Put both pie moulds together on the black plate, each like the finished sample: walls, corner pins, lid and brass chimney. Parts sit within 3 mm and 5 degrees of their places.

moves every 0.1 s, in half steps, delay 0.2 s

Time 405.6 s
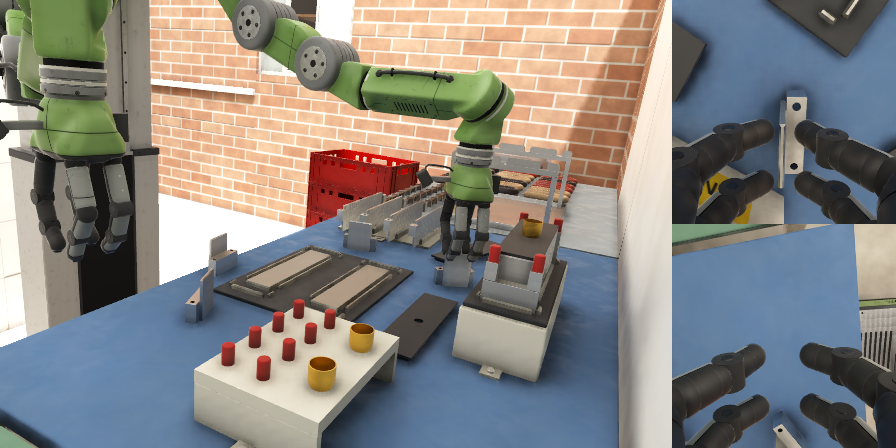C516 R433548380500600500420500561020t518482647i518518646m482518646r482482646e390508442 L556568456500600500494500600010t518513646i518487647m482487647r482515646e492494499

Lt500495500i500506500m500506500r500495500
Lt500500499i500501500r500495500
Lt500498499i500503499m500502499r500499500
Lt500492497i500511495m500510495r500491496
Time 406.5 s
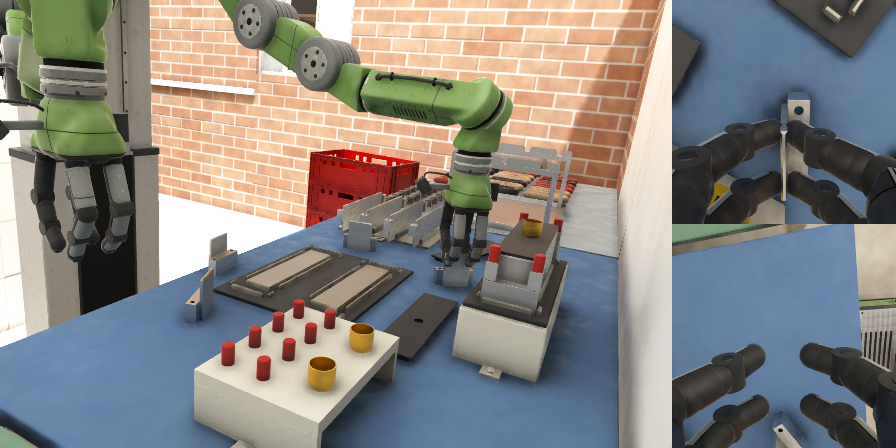C516 R433548380500600500420500561020t518482647i518518646m482518646r482482646e390508442 L556570456500600500494500600000t518506646i518492647m482494646r482508646e493495499

L450450512500524500500
L420452521500538500500
L398462529500550500500
L391474529501554502500e421552537
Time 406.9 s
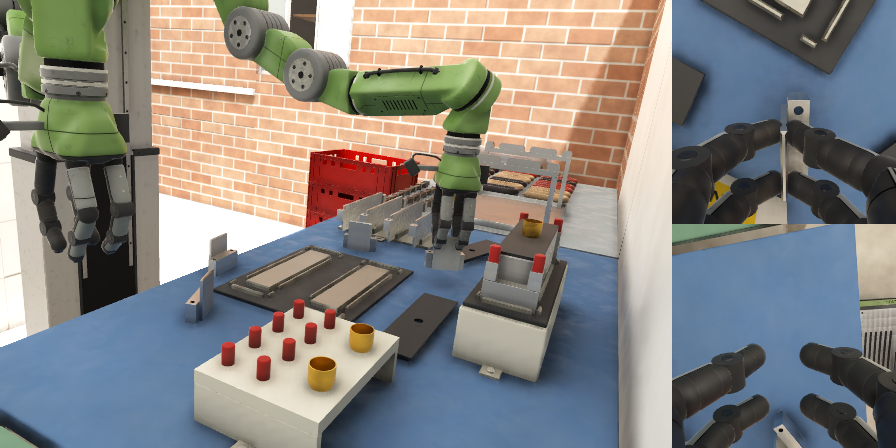C516 R433548380500600500420500561020t518482647i518518646m482518646r482482646e390507442 L551563457501600500502500600000t518506646i518492647m482494646r482508646e487500502

L403494525502548503500e435542533
L425512518502540503500e449530525
Re502498499 L456530511502524503500e471524515
L483538504
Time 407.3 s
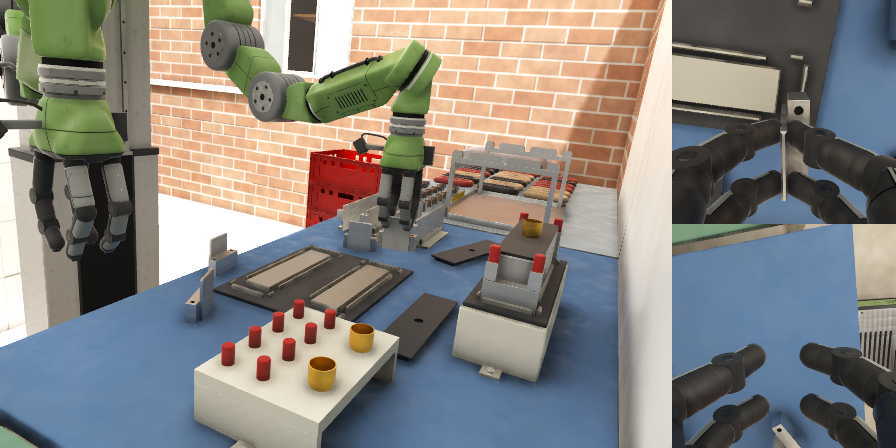C516 R432548381500600500420500561020t518482647i518518646m482518646r482482646e390507442 L527558463501600499541500591000t518506646i518492647m482494646r482508646e470512511

L497524502
L499506503
hold
hold
